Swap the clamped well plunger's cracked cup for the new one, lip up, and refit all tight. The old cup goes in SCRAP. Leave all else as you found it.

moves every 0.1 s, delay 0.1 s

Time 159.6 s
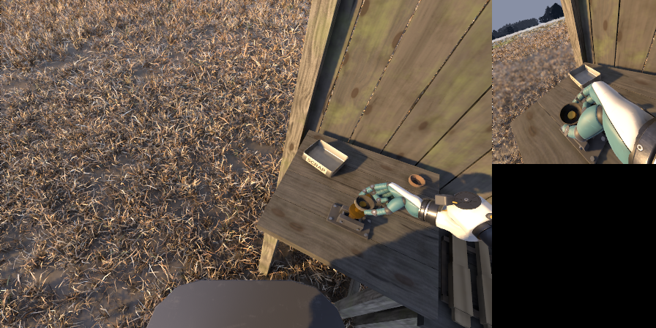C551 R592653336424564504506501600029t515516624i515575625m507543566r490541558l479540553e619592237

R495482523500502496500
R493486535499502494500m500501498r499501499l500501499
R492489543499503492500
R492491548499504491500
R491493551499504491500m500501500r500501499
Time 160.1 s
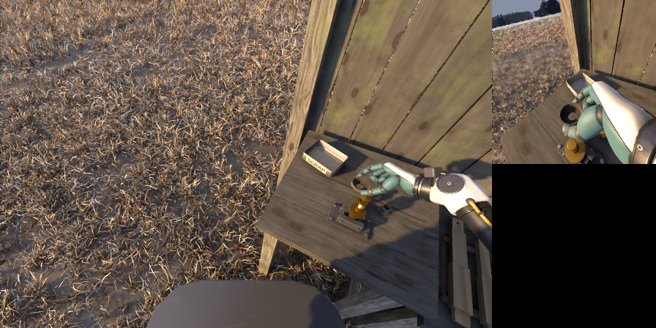C551 R590646351430571506510501600029t515516624i515575625m507544563r490542557l478542551e615599242

R491494554499504490500
R491495553499504490500
R491495553499504490500
R491496552499504490500
R491496553499504490500
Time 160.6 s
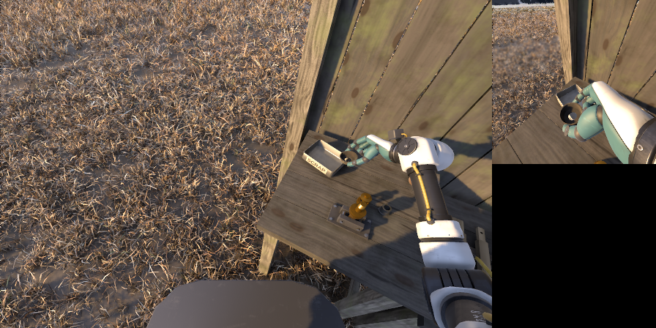C551 R587644377442581509516501599030t515516624i515575625m507545563r490543556l478542551e594616268

R491496552498504489500
R492495549498504490500
R493495543499504491500
R495495530500503493500
R497497513
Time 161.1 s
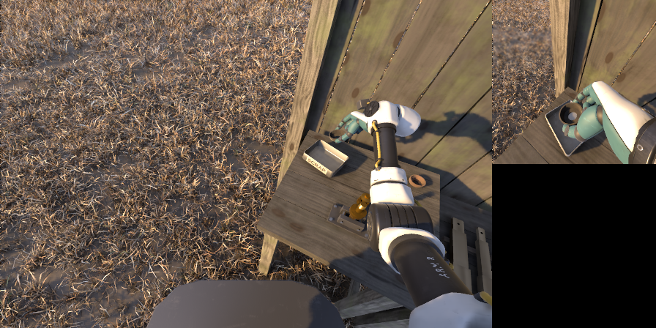C551 R583643401455589509523501597030t515516624i515575625m507545563r490543556l478542551e574608295

hold
hold
R500499498
hold
R499502499e501501502
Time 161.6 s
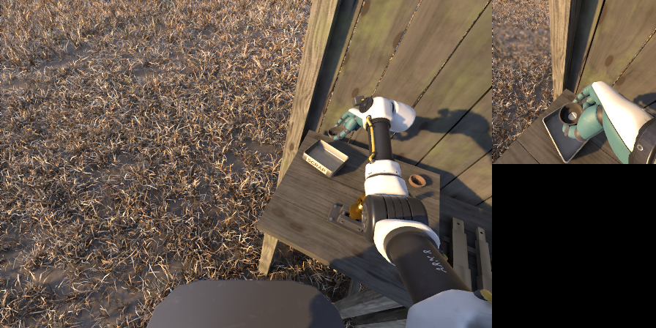C551 R583643403457590510523500597030t515516624i515575625m507545563r490543556l478542551e571605299

R499508499e501508502
R499516499e501516501
R499522498e501522501
R499525499e501523501
R499522499500500500500e501522502
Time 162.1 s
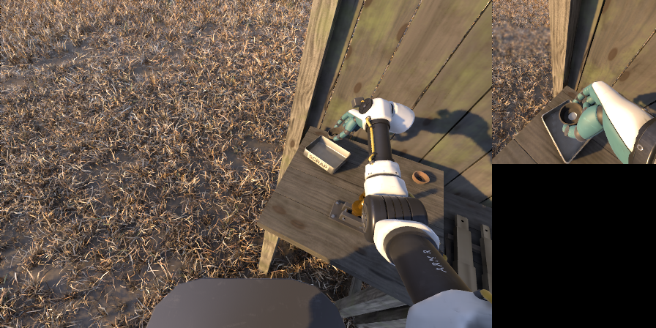C551 R583645402457590510523501597030t515516624i515575625m507545563r490543556l478542551e571604298

R499520499e501522502
R498518499e501523501
R499518498e502523501
R499518498e502523501
R500517499e502522501
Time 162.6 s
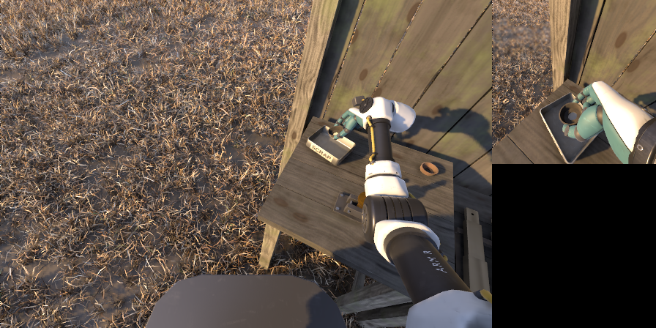C552 R583645401457590510523501597030t515516624i515575625m507545563r490543556l478542551e572605296

R499519499e502523502
R499519499e502523502
R499518499e502523501
R499516499e502523502
R499517498e502524501
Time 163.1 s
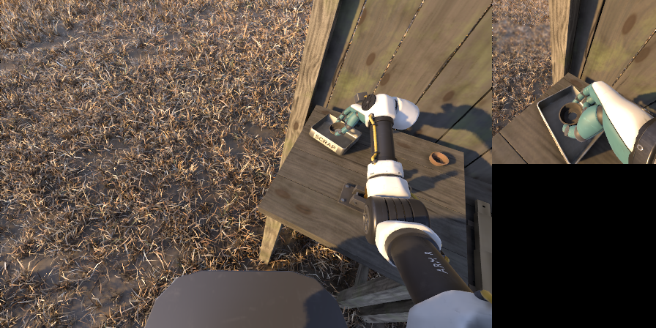C553 R583644398457590510524501597030t515516624i515575625m507545563r490543556l478542551e572606293

R499517499e502524501
R499515499e503524502
R499510499e503524502
Re503515502
hold
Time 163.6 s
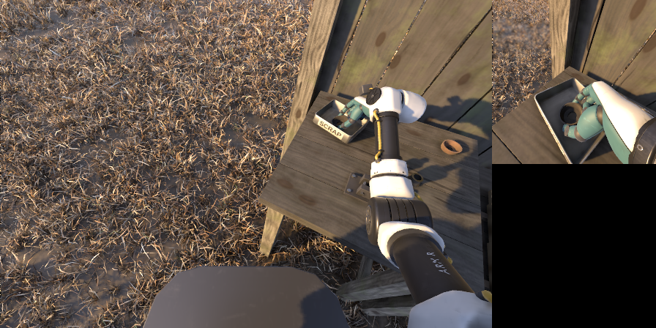C555 R584641394457590510524501597029t515516624i515575625m507545563r490543556l478542551e573608289

hold
hold
hold
hold
R499499499500501500500t501509499i501490499
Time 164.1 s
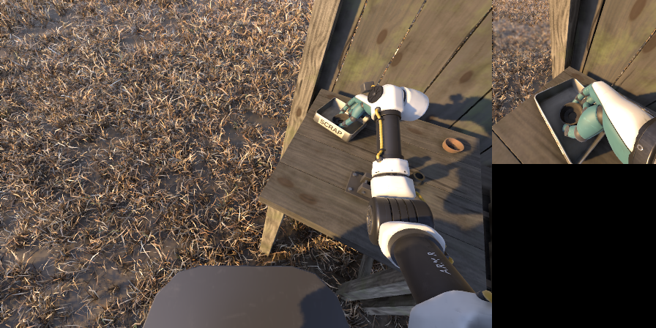C555 R583640394457590510523501597029t515516624i515575625m507545563r490543556l478542551e574609289

Rt500502500i500498500
R499499499500502500500t500498500i500501500
R499497499t500496500i500503500
R500489499t500494500i500507500m500500501r500500501l500500501
R501478498500501499500t500489500i500512500m500499505r500499502l501498503
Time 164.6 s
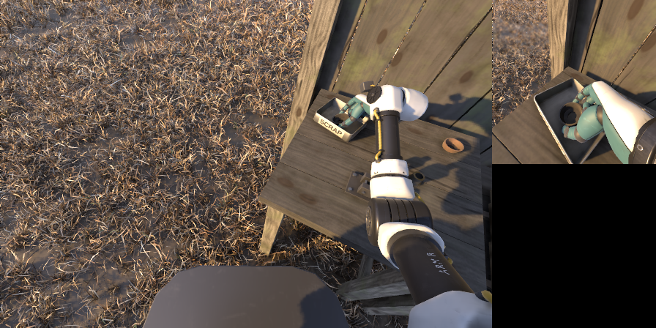C555 R583640394457590511525501597035t515512624i515579626m507545563r490543556l478542551e573609289

R504465497500502500500t500493500i500509500m500500506r500498506l500499503
R508458495500504501500t500498500i500504500m500500506r500499504l500498505
R523464489501510502500m500500505l500499503
R537477482501515503500m500499504r500500502l500500503
R547490477502519503500m500499503l501500502
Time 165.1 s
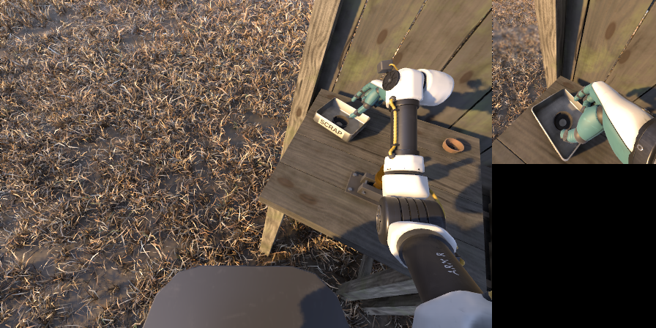C555 R590625391457589515535500594046t515505624i514589626m507544572r490541561l478539557e578607289

R548496477502519503500r500500502
R548502477502519503500r500500502l501500501
R548503477502519503500r500500502l500500501
R548504476503519503500
R547504476503519503500r500499501
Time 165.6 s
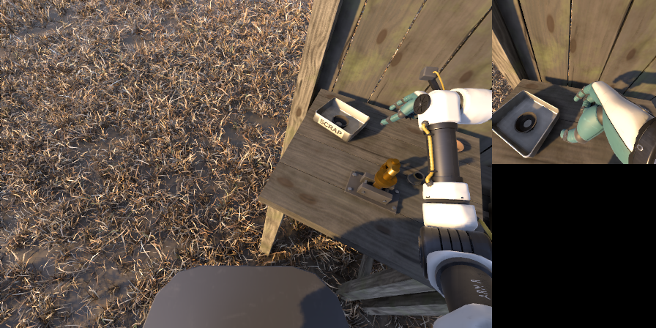C555 R614624381460586532563500577045t515506624i514589626m507544574r490541565l478540559e593608274

R548506476503520503500r500499501
R547506477503520502500
R547506477503520502500
R546506477503519502500
R547507477504519501500
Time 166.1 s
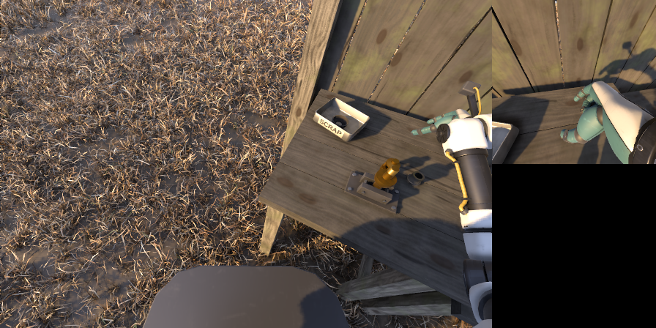C555 R639628371470582549585500552045t515506624i514589626m507544574r490540566l478539559e605606260

R547507477504519501500
R547506477504520501500
R545505477504519501500
R541504479503517500500
R534502483503514500500
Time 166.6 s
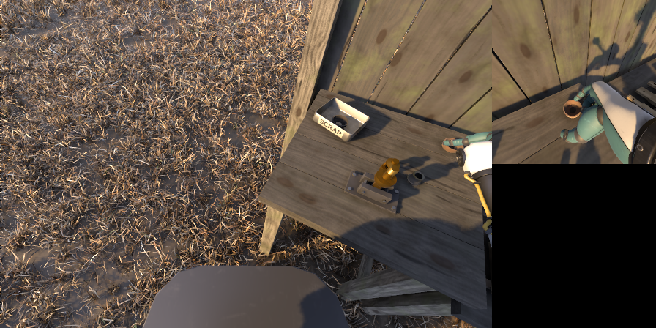C555 R663631361486578561598500522045t515506624i514589626m507544574r490540566l478539559e611601252

R520499489502509500500
R507498495
hold
hold
hold
R497507506500501500500
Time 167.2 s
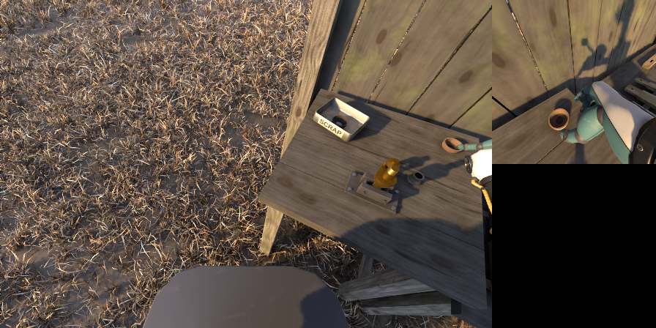C555 R671632357492577564599500512045t515506624i514589626m507544574r490540566l478539559e612600251

R496515513
R495520518
R496518517
R496516514
R497513511
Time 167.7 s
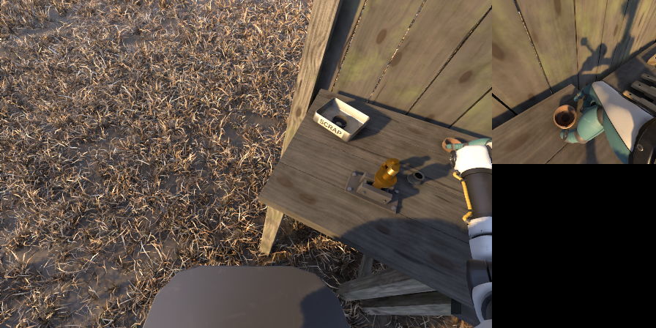C555 R670639364493577564599500511045t515506624i514589626m507544574r490540566l478539559e605605261

R498507506
R499502502
hold
hold
hold
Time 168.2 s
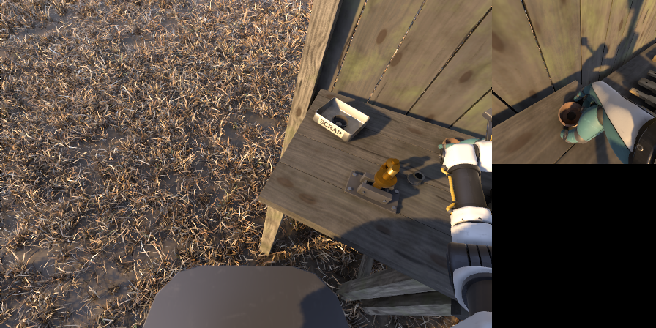C555 R669644367493577564599500511045t515506624i514589626m507544574r490540566l478539559e601606266

hold
hold
hold
R498497498
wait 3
Rt500505500i500498500
hold
R499497499i500498500
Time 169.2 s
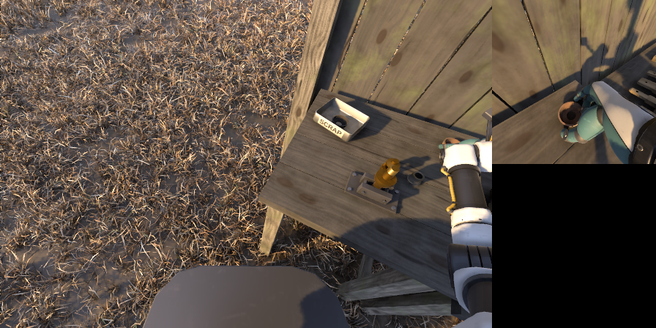C555 R669644367493577564599500511042t515508624i514588626m507544574r490540566l478539559e601606266

Rt500504500i500497500
Rt500504500
Ri500498500
Rt500503500i500497500
Rt500503500
Rt500503500i500497500
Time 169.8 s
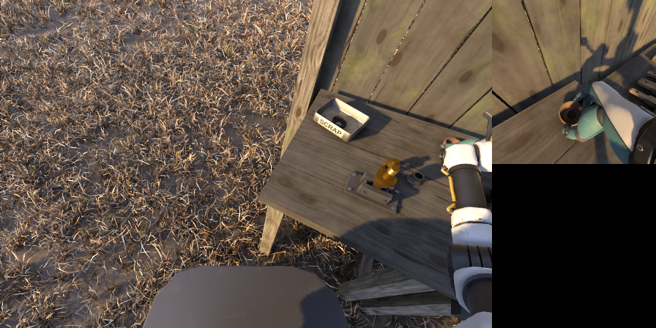C555 R669643367493577564599500511034t515514624i515583626m507544574r490540566l478539559e601606266

Rt500503500i500496500
Rt501499500i501500500
Rt501504499i501496499
Rt501511499i501490499m500500497r500500497l501500498
Rt501514498i501487499
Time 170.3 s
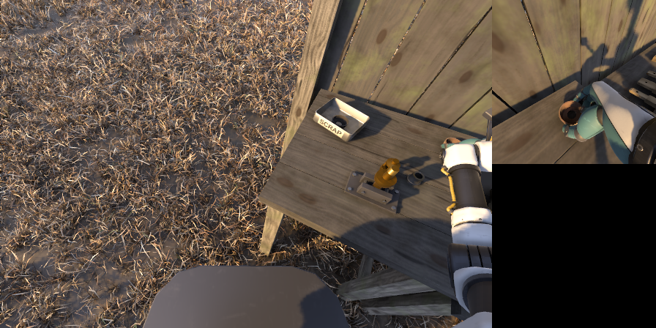C555 R669643367493577564599500511031t515516624i515581625m507544574r490540566l478539559e601606266

Rm500500497r500500497l501500497
Rt500515498i501485498m500500497r500500497
Rm500500497r500500497l500500498
Rt500515498i501485498m500500497r500500497l500500498
Rm500500497r500500497l500501498
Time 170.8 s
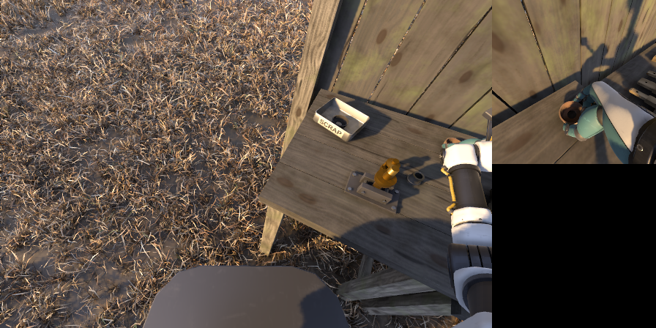C555 R669643367493577564599500511028t515518624i515579625m507544568r490540561l479540555e601606266

hold
R499496499m500500497r500501498l500501498
R499490499e499492503
R499483499e498484504
R499475499m500501498r500501499l500501499e497476504
R498472499e497474504
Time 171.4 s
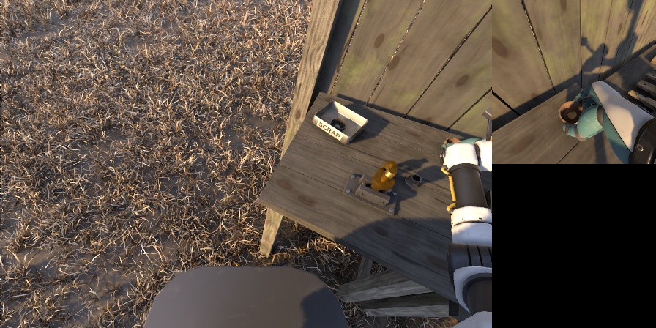C554 R669643368493576564599500511027t515519624i515579625m507544564r490541557l478541552e601607267

R498470499e498474503
R499473499r499501499l500500499e498474503
R499477499e497475503
R499477499e497475503
R498477499e497475503
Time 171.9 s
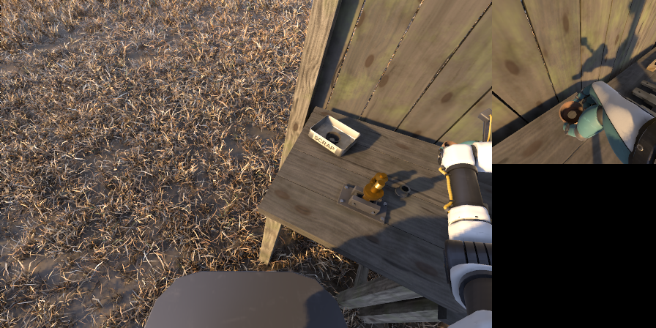C553 R669642372493577564599500511028t515519624i515579625m507545562r490542556l478542551e600606272

R498477498e497475503
R498478498e497475504
R499476499e498474503
R499476499e498475504
R499477498e498475503
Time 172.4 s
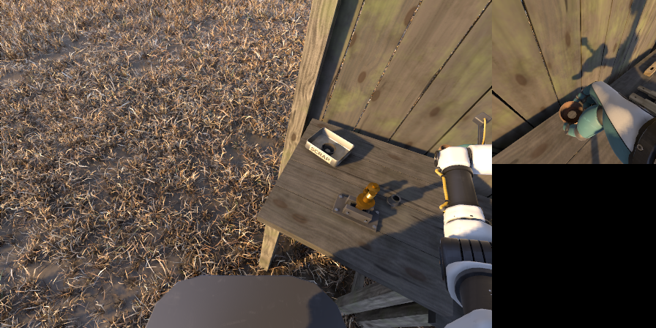C551 R669643375493576564599500511028t515519624i515579625m507545562r490542556l478542551e599606276

R499478498e498475503
R499478499e498475503
R498481499e498477504
R498486498e497479505
hold
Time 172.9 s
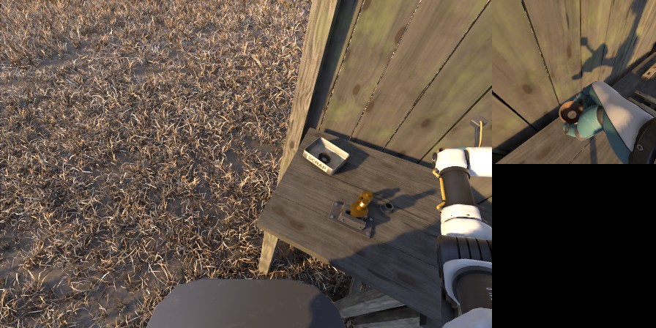C551 R669644376493577564599500511028t515519624i515579625m507545562r490542556l478542551e598606278

hold
R498499499
hold
hold
hold
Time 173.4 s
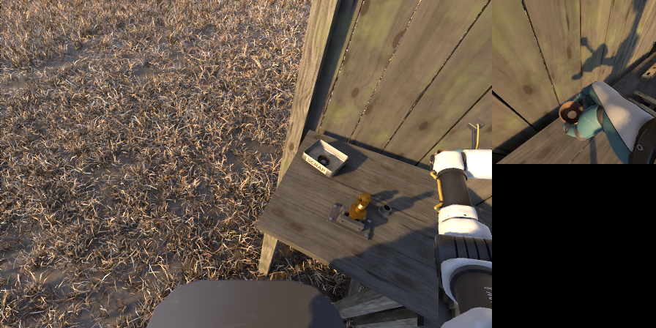C551 R669646376493577564599500511028t515519624i515579625m507545562r490542556l478542551e597605279

R484497491500499499500
R469497483500498499500
R457498476500497500500
R454496474500497500500
R451497474500496501500
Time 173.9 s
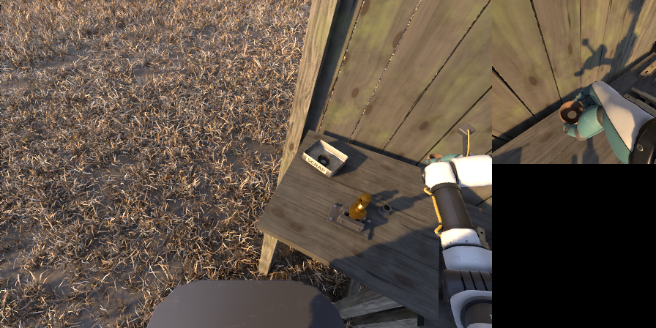C551 R658645370492577564599499513028t515519624i515579625m507545562r490542556l478542551e599611265

R451498475500496501500
R452497475500496500500
R452498475500497500500
R452498475500497500500
R452498475500497501500
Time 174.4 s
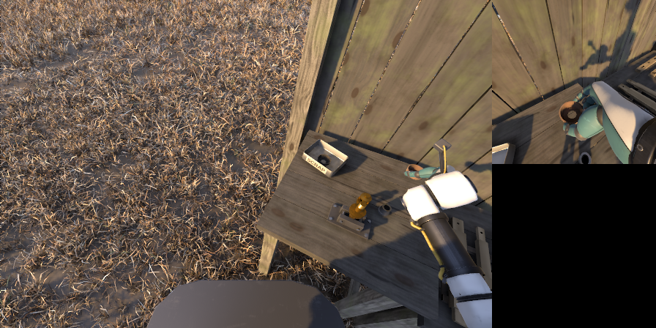C551 R634645357489577563598499519028t515519624i515579625m507545562r490542556l478542551e602615244

R452498475500496501500
R452498475500496500500
R452499476500496500500
R452500476500497500500
R452502476500497500500
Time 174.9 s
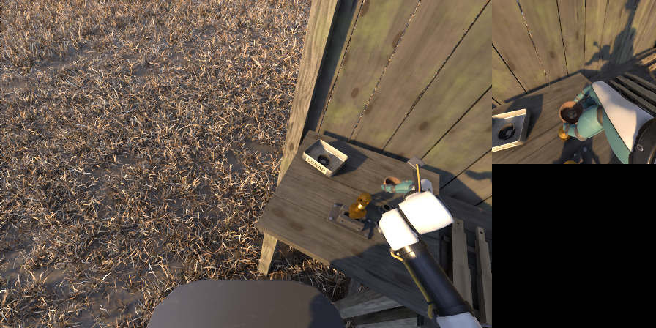C551 R611645345485577563597499524028t515519624i515579625m507545562r490542556l478542551e598618230

R453503477500497500500
R460507481500497500500
R470509485499497500500
R483509492
R493504498500499501500
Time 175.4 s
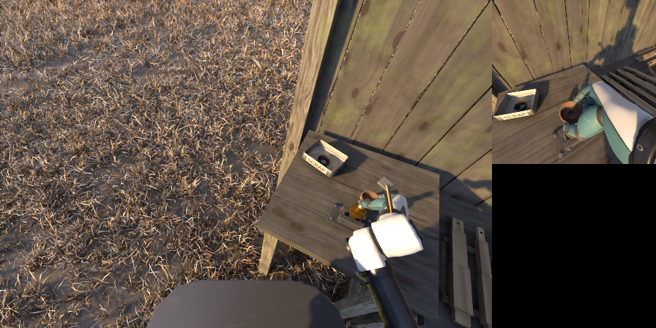C550 R592648335483577561596499528028t515519624i515579625m507545562r490542556l478542551e579628220

hold
hold
hold
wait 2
R499499501
R499500502
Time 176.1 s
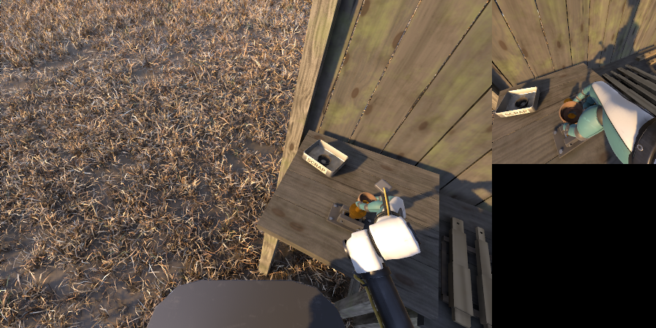C550 R592649334482577562596500529028t515519624i515579625m507545562r490542556l478542551e576629219

hold
R498500502
hold
hold
hold
